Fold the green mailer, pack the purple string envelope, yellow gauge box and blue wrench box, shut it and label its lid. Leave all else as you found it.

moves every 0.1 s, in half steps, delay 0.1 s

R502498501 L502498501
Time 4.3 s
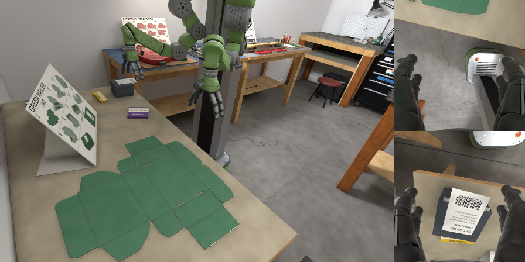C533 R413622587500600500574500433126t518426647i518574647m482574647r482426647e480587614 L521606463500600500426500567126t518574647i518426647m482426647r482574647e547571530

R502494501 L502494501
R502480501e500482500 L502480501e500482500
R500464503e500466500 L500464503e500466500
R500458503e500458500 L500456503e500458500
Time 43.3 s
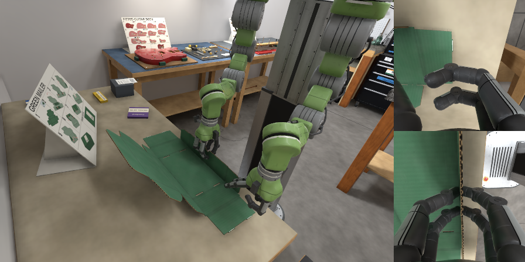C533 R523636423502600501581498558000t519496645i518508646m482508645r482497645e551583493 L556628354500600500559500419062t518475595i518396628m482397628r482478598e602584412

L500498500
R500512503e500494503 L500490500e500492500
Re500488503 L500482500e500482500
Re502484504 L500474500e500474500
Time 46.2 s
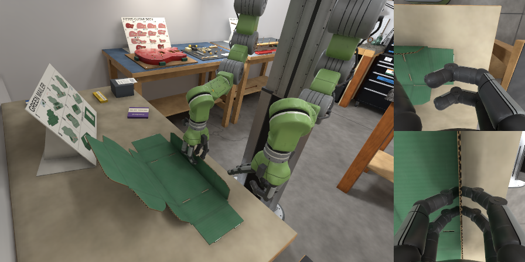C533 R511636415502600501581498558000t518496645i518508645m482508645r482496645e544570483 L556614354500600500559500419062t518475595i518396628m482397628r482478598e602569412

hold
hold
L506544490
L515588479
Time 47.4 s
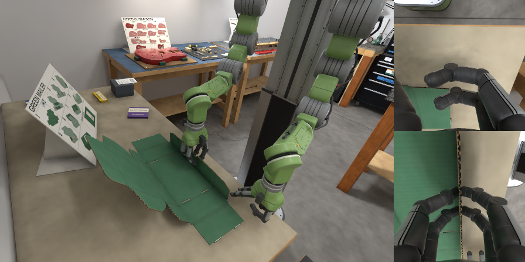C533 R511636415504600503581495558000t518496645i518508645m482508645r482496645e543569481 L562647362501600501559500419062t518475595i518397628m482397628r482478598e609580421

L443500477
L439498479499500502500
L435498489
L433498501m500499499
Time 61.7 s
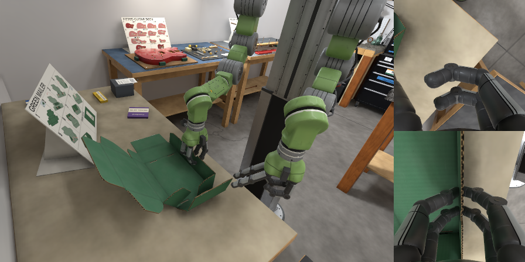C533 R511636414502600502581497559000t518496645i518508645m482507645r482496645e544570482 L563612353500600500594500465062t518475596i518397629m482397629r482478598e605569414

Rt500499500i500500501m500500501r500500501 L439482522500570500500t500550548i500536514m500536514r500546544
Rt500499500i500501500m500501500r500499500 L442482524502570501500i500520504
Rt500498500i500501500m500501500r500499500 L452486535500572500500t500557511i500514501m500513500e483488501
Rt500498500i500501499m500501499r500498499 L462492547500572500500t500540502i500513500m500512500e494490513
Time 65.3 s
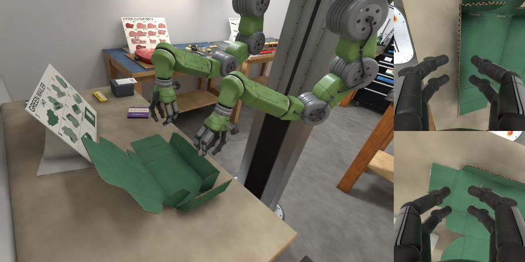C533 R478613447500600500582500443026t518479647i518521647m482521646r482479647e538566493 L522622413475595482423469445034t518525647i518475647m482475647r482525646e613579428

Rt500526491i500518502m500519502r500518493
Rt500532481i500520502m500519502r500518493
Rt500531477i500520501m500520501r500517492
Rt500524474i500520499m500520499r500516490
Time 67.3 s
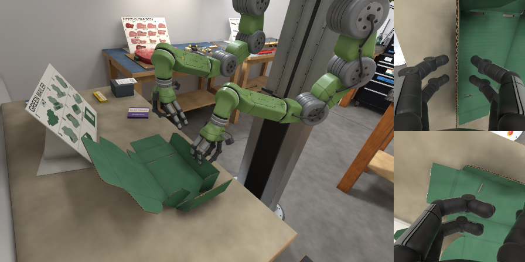C533 R478614447500600500582500443060t518526595i518602629m482602630r482523603e538565493 L519634410475595481423469445034t518525647i518475647m482475647r482525646e611580428

L498508499500500503500
hold
hold
hold
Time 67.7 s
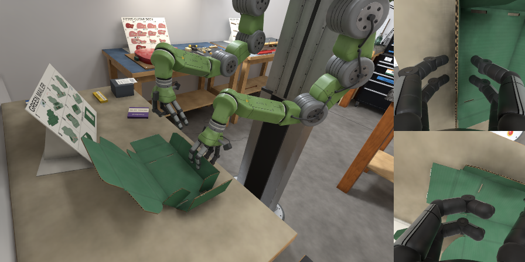C533 R478613447500600500582500443062t518526595i518603628m482603628r482522598e538565493 L518636409474595482423468445034t518525647i518475647m482475647r482525646e611580428

hold
Lt500494500i500505500m500505500r500496500
hold
Lt500494500i500505500m500505500r500496500
Lt500494500i500505500m500505500r500496500
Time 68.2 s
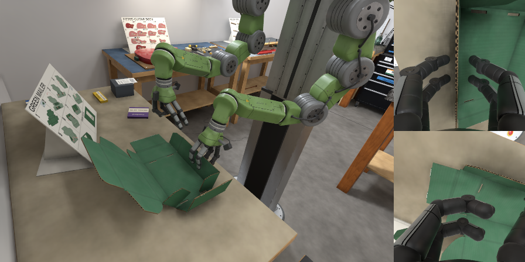C533 R478614447500600500582500443062t518526595i518603628m482603628r482522598e538565493 L518636409474595482423468445026t518520647i518478647m482478647r482522646e611580428

Lt500495500i500505500m500505500r500496500
Lt500494500i500505500m500505500r500496500
Lt500494500i500505500m500505500r500496500
Lt500495500i500505500m500505500r500496500
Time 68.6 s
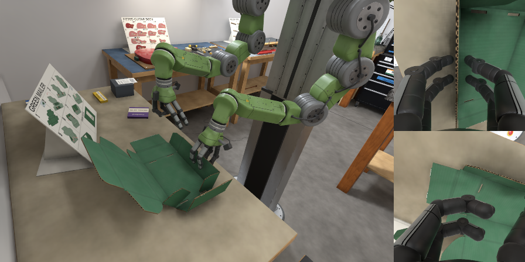C533 R478614447500600500582500443062t518526595i518603628m482603628r482522598e538565493 L518636409474595482423468445012t518513647i518484647m482485647r482518646e611580428

Lt500494500i500505500m500505500r500496500
Lt500494500i500505500m500505500r500496500
Li500505500m500505500r500496500
Lt500499500i500501500m500501500r500496501
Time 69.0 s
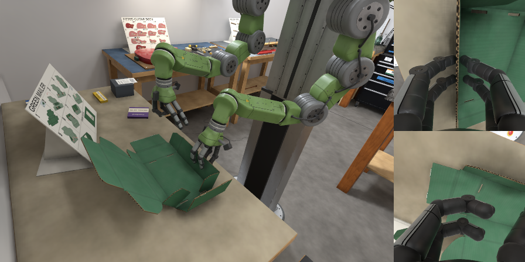C533 R478614447500600500582500443062t518526595i518603628m482603628r482522598e538565493 L518636409474595482423468445002t518507647i518489647m482489647r482514646e611580428

Lr500496500
Lt500499499r500495500
Lr500494499
Lt500493497i500509496m500509496r500492497
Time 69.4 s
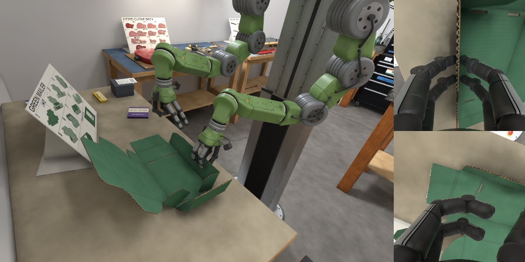C533 R478614447500600500582500443062t518526595i518603628m482603628r482522598e538565493 L518636409474595482423468445001t518507647i518489647m482489647r482509647e611580428

Lt500480489i500527485m500527485r500476486
Lt500470480i500541471m500540471r500464472
L498500499505500494500t500468477i500543466m500543466r500460467
L494502495513498482500m500542467r500461469
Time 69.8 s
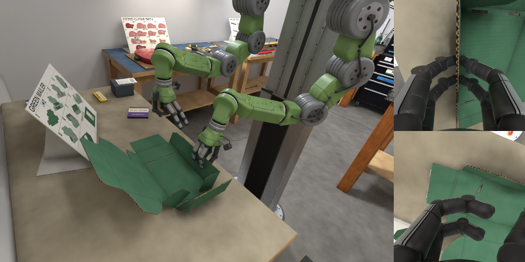C533 R478613447500600500582500443062t518526595i518603628m482603628r482522598e538565493 L518636409475595482423469445000t518504646i518492646m482492646r482504645e610580428

L487502491518498476500
L485502490521500473500r500462470
L486506488522500471500i500543467
L486508488520500470500
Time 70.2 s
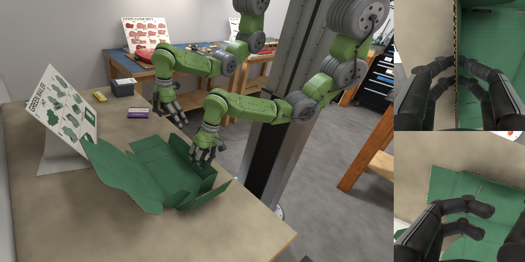C533 R478613447500600500582500443062t518526595i518603628m482603628r482522598e538565493 L516636408489599492420486442000t518503646i518492646m482492645r482504645e599578426

L491510492517500477500
hold
L503510500503500497500
L504510501
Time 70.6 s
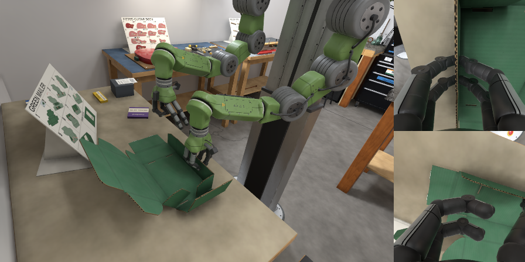C533 R478614447500600500582500443062t518526595i518603628m482603628r482522598e538565493 L514636407504600503419505442000t518503645i518492646m482492645r482504644e587573422

hold
R490510518500506500500
R468530549500518500500
R452546575498528499500
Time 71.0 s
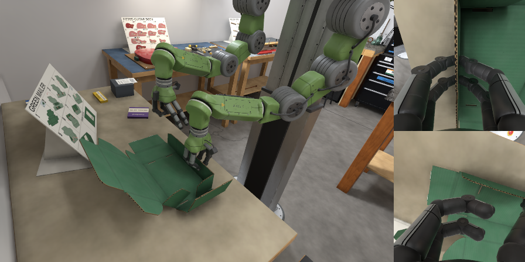C533 R476615449500600500580500441062t518526595i518603628m482603628r482522598e537566494 L514636407504600503419505442000t518503645i518492646m482492645r482504644e586573422

R445550582500532500500
R451550582499530502500
R458550580500528503500
R486558575502522501500
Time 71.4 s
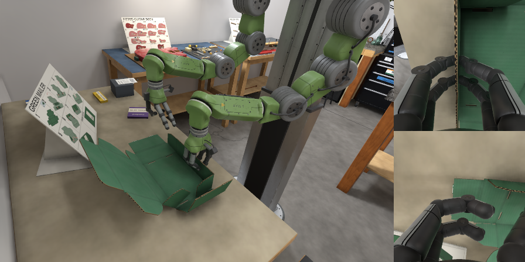C533 R466626466501600499565499424062t518526595i518603628m482603628r482522598e535570499 L514636407504600503419505442000t518503645i518492646m482492645r482504644e586573422

R523566565
R549570547
R557570525
R552560497
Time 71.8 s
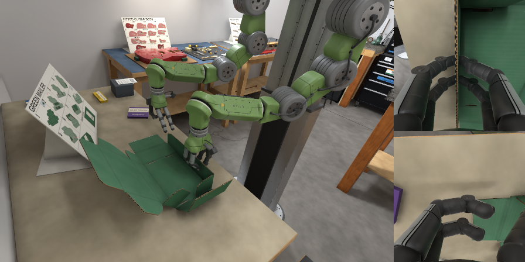C533 R469638478501600500560499420062t518526595i518603628m482603628r482522598e542574503 L514636407504600503419505442000t518503645i518492646m482492645r482504644e586573422

R541538467
R515518452
R481506455
R458500456
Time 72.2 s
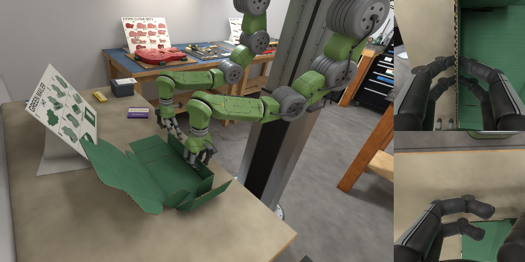C533 R477647473500600500560500420062t518526595i518603628m482603628r482522598e547577504 L514636407504600503419505442000t518503645i518492646m482492645r482504644e586573422

R457498452
R467498443
R484498436 Lt500470479i500543466m500542468
R491496434m500501499
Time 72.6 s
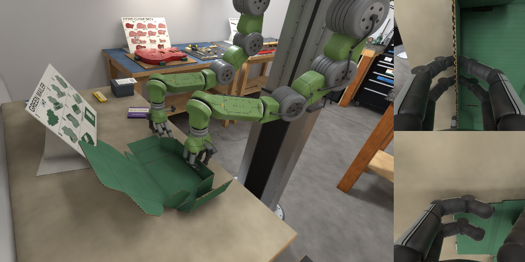C533 R468648461500600500560500420062t518526595i518603628m482603629r482522598e535576496 L514636407504600503419505441000t518503645i518491646m482492645r482504644e586573422

R488496434m500502498
R488498437m500503497
R497498439m500504497
R516500445i500502498m500501499
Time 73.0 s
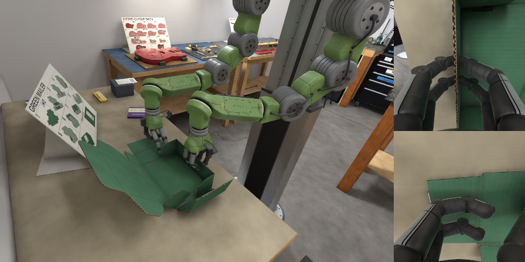C533 R466647448500600501560500420060t518526595i518602630m482604627r482522598e529573489 L514636407504600503419505441000t519503645i518491646m482492645r482504645e586573422

R538498456i500504496m500499501
R555500473i500505495m500498502
R563498488i500505495
R551500499i500502498
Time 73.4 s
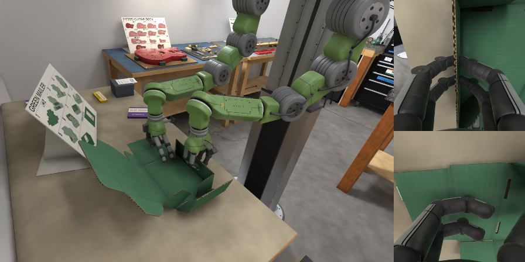C533 R474647440500600500560500420063t518526595i518605627m482604627r482522598e534575489 L514636407504600503419505441000t519503645i518491646m482492645r482504645e586573422

R526500501i500499502
R500486500i500495505
R477458499i500494506
R462436504i500494505e478474492
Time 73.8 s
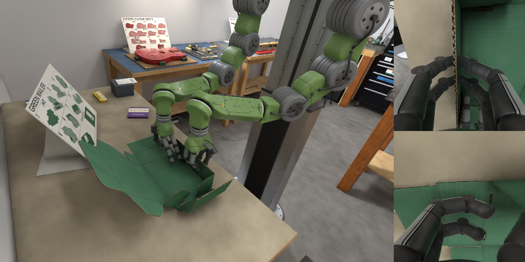C533 R478646440500600500560500420062t518526595i518604628m482604628r482522598e536575490 L514636407504600503419505441000t519503645i518491646m482492645r482504645e586573422

R457432516i500498502e475474495
R456436523i500503498e476474498 Le502508501
R455438527i500505495
R466452521
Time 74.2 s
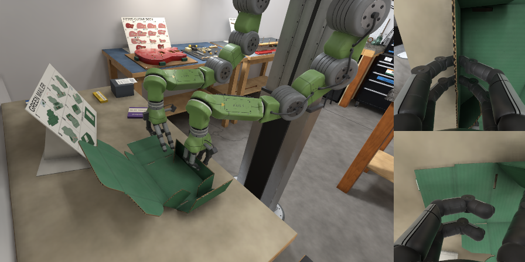C533 R470633442500600500560500420058t518526595i518600632m482604628r482522598e531570489 L514636407504600503419505441000t519503645i518491646m482492645r482504645e586573422

R484474510i500504496
Ri500505495
hold
hold
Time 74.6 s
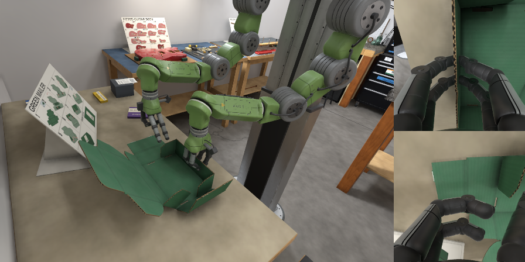C533 R465626445500600500560500420059t518526595i518601631m482604628r482522598e529568489 L514636407504600503419505441000t519503645i518491646m482492645r482504645e586574422

hold
hold
R501500498
hold
R501500498
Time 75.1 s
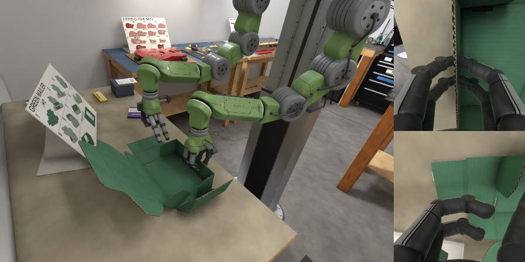C533 R465627445500600500560500420059t518526595i518601631m482604628r482522598e529568489 L514636407504600503419505441000t519503645i518491646m482492645r482504645e586574422

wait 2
R456506515 Lt500471480i500544465r500463471
R411512529
R389512534
R390514532499498502500
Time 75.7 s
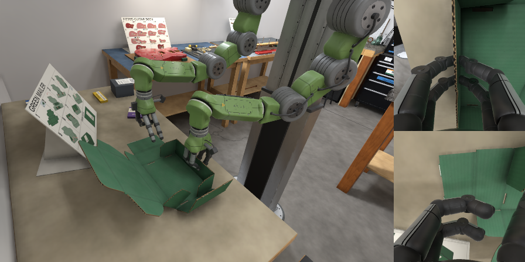C533 R457628448500600500560500420059t518526595i518601631m482604628r482522598e522566487 L514636407504600503419505441000t519503645i518492646m482493645r482504645e586574422

R396518519497498503500
R403524499495498509500
R414532468489500525500
R429540444483500538500
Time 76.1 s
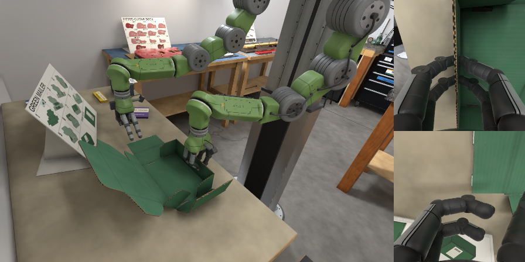C533 R434633452499600499561499421059t518526595i518601631m482604628r482522598e504558484 L514636407504600503419505441000t519503645i518492646m482493645r482504645e587574422

R456548438485500529500
R476552442
R499544446
R521528444496500502500
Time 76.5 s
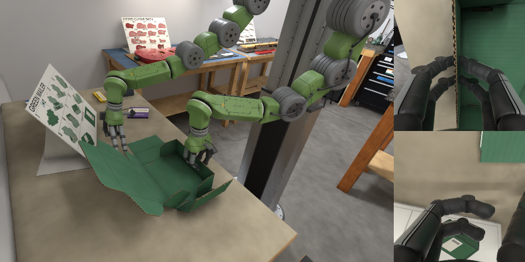C533 R423643440483598491560503420059t518526595i518601631m482604628r482522598e498554478 L514636407504600503419505441000t519503645i518492646m482493645r482504645e587574422

R534512466
R534492503e557572528
R538480533500498500500i500506494
R547470535504498493500
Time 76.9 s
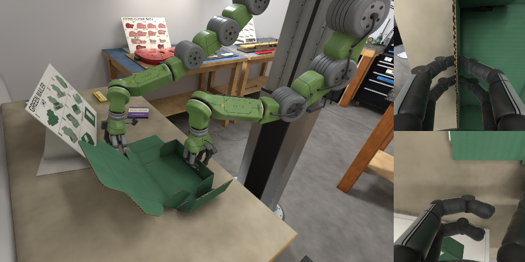C533 R429645435482598490560503420059t518526595i518601631m482604628r482522598e506562479 L514636407504600503419505441000t519503645i518492646m482493645r482504645e587574422

R556470524509500484500i500506494
R560472507515500476500i500506494
R565478495517500475500
R567484492510500482500i500505495
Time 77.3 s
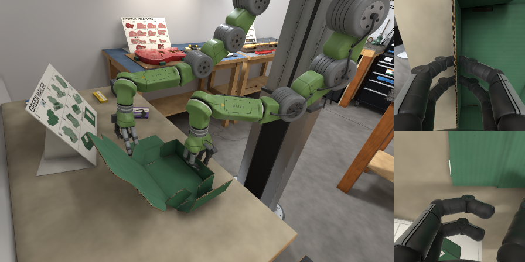C533 R440639439494600496561501421062t518526595i518603628m482604628r482522598e510563480 L514636407504600503419505441000t519503645i518492646m482493645r482504645e587574422

R572492493505500491500i500503497
R572498490
R565504479
R550514461
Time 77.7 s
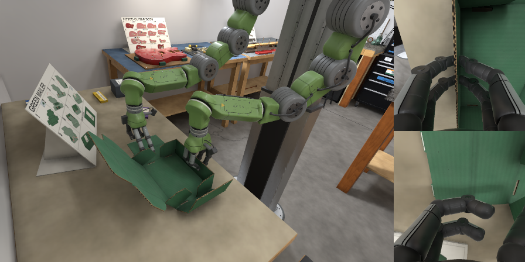C533 R455638437499600500561500420065t518526595i518607625m482603629r482522598e519569481 L514636407504600503419505441000t519503645i518492646m482493645r482505645e587574422

R532524448i500498502m500502498
R511534444i500497503m500503498
R499534452m500503497
R497518473
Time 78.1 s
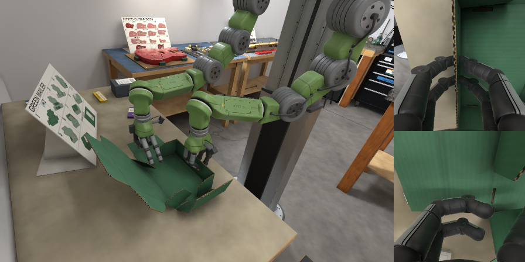C533 R460644426500600500561500421063t518526595i518605627m482605627r482522598e517566474 L514636407504600503419505441000t519503645i518492646m482493645r482504645e587574422

R504500498m500502498
R519476530m500504496
R526456549
R514442557m500501499 Li500544464r500463472
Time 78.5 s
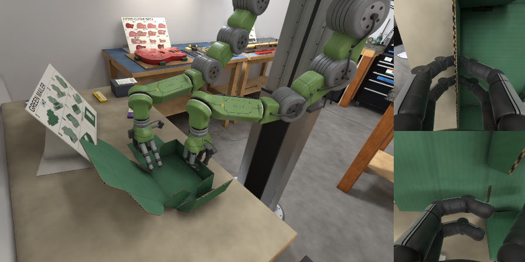C533 R461644426500600500561500421063t518526595i518604628m482606626r482522598e519568476 L514636407504600503419505441000t519503645i518492646m482493645r482504645e587574422

R496436554
R487436552501500498500m500497503
R486444546m500497503
R492466528m500497503
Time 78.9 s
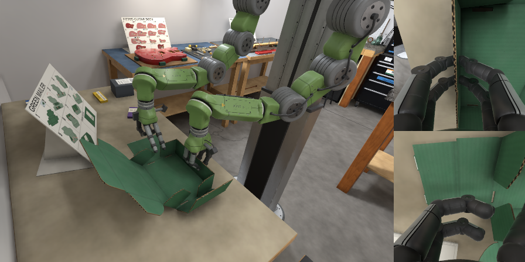C533 R462631438499600499561500421063t518526595i518604628m482607625r482522598e524570484 L514636407504600503419505441000t519503645i518492646m482493645r482504645e586574422

hold
hold
hold
R500498500
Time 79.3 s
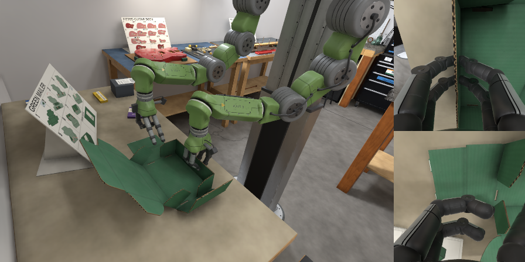C533 R461627441500600499561500421063t518526595i518604628m482604628r482522598e524570485 L514636407504600503419505441000t519503645i518492646m482493645r482504645e586574422

R500498503
R507498538500514500500
R516500580500532500500
R522500603501544498500
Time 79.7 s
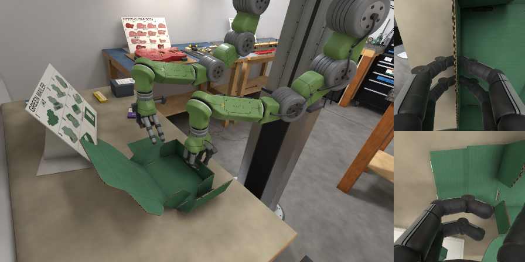C533 R461627444500600500558500418063t518526595i518604628m482604628r482522598e525570487 L514636407504600503419505441000t519503645i518492646m482493645r482504645e587574422

R522500609501546498500
R528504606501546498500
R537510601503548500500
R551518591505550497500 L504494501499500502500
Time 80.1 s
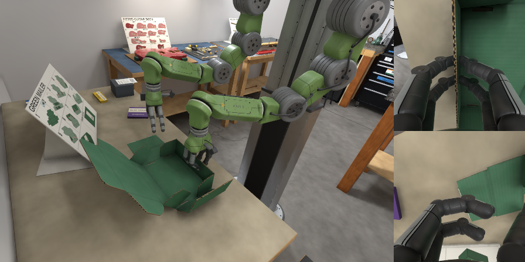C533 R467627469500600499525499403063t518526595i518604628m482604628r482522598e539576501 L514636407504600503419505441000t519503645i518492646m482493645r482504645e586574422

R562526585506552490500 L504472501497498503500
R565532575510550482500 L503452500497498503500
R563536565512548476500 L504446501497496503500t499471480i501544463
R554556541510546482500 L503446500497496503500
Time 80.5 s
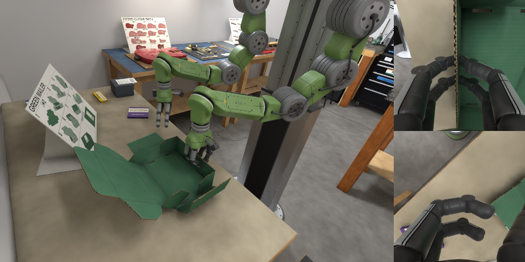C533 R478632484507600502493502400063t518526595i518604628m482604628r482522598e547578505 L514631407503600502420503441000t519504646i518492646m482493645r482504645e588573422

R544576514509540492500 L502448501497498503500
R516562485506528500500 L500464500499498502500
R486526464505516504500
R468510454499510510500
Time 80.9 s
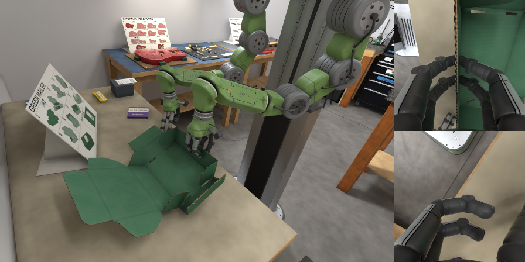C533 R486645487516599504465510407063t518526595i518604628m482604628r482522598e549581506 L514621407500600500421500439000t518504646i518492646m482492645r482504645e588571423

R467512456496510517500
R478510470494506516500 L504514501497502503500
R493502486 L507534504495504506500
L509546505492506509500
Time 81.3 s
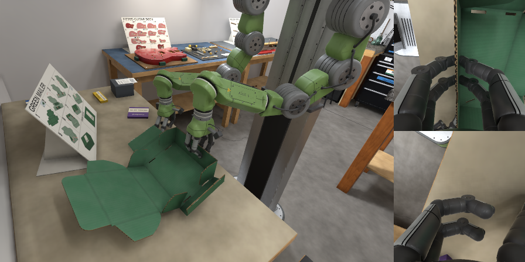C533 R479648479507600503459505409063t518526595i518604628m482604628r482522598e547582505 L514623407499600499421499439000t518504646i518492646m482493645r482504645e590572423

R502498501 L509548505494506510500
Rm500502498 L507550504494506510500
R499498502 L507548504495506509500
R480498504498496506500 L503536500500504500500
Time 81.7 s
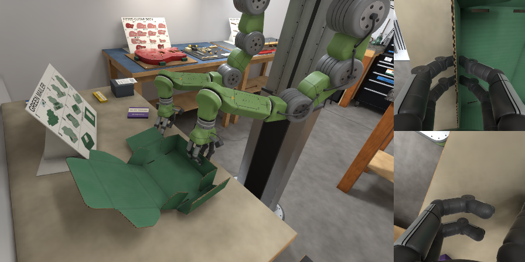C533 R480648479507600502459505409063t518526595i518604628m482603628r482522598e548582505 L515632407493600495419492442000t518503645i518492646m482493645r482505645e595576425

R457494510495490512500m500501499 L498522496506500490500m500540469
R459478507497490510500 L492512493512496484500
R480458499498494506500i500502497 L495510493513494482500
R500444487m500499501 L498510496509496487500
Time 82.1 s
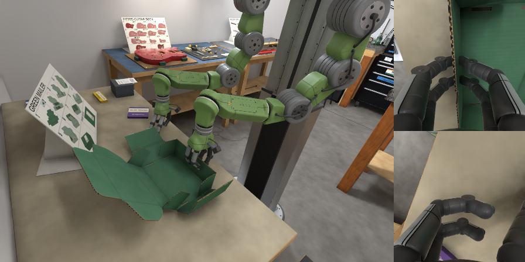C533 R473646481501600500464501407061t518526595i518602630m482605627r482522598e545582504 L514636407497600498419497441000t518503645i518492646m482493645r482505645e591576424

R514440480500498500500i500501498
R522440474i500502498
R526444470i500505496m500499501
R528448464
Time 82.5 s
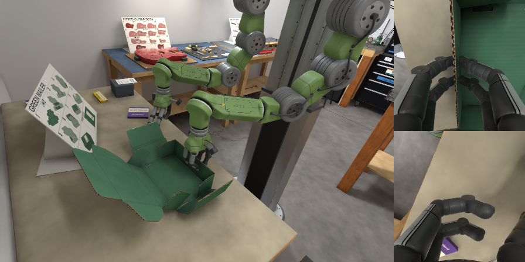C533 R475634477500600500466500406060t518526595i518602629m482604628r482522598e546580504 L513636406503600502420503440000t518503645i518492646m482493645r482505645e587574422

R531452461501500496500
R534456458i500502498
R536464455501502496500i500501500
R539470452501500496500i500499502
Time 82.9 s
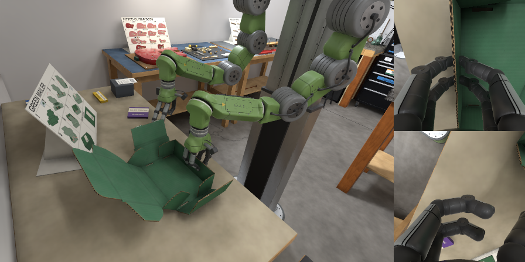C533 R481624469501600501466501406064t518526595i518605626m482604628r482522598e547578503 L513636406503600502420503440000t518503645i518492646m482493645r482505645e587574422

R540476450501500496500i500497503
R530486465i500496504
R513494485501500498500i500496503
Ri500498502
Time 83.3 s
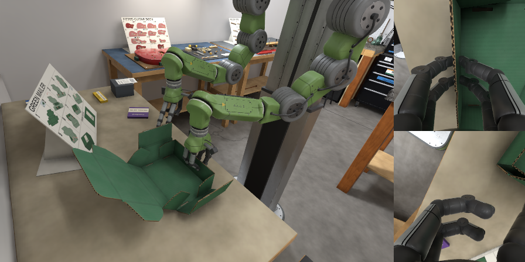C533 R488619460503600502465503406061t518526595i518602629m482604628r482522598e547576501 L513636406503600502420503440000t518503645i518492646m482493645r482505645e587574422

Ri500502498
Ri500502498
R506500487499496502500i500505495
R515502471497494503500i500506494
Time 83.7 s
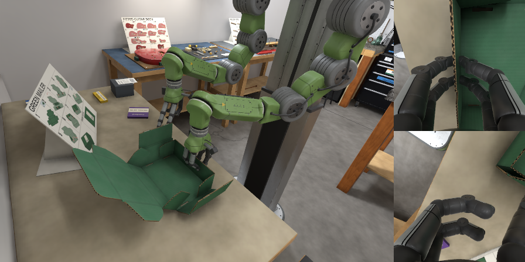C533 R488619460503600502465503406060t518526595i518601631m482604628r482522598e547576501 L513636406503600502420503440000t518503645i518492646m482493645r482505645e587574422

R521504463497494503500i500506494
R526508464i500506494
R529514467 Lt500471481i500545462
R527520468
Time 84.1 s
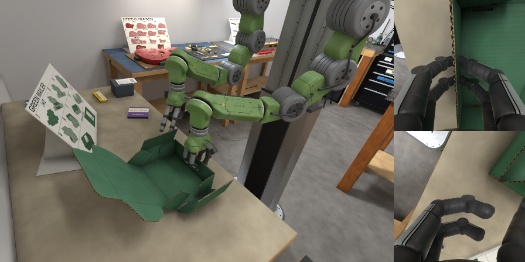C533 R492620452502600501468502405061t518526595i518603629m482604628r482522598e548578500 L513636406503600501420503440000t518503645i518492646m482493645r482505645e587574422

R523528473499498502500
R521536479
R516540485
R509540489
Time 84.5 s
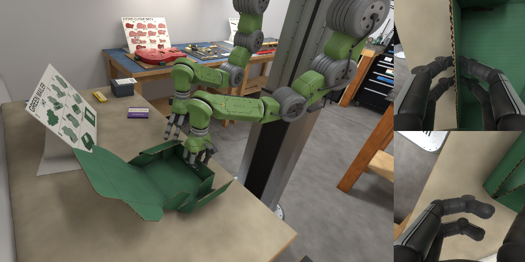C533 R496626448501600501467501405064t518526595i518606626m482604628r482522598e549580500 L514636406503600501420503440000t518503646i518492646m482493645r482505645e587574422

R500510500
R490472515
R477454530m500501498
R466458542m500499500
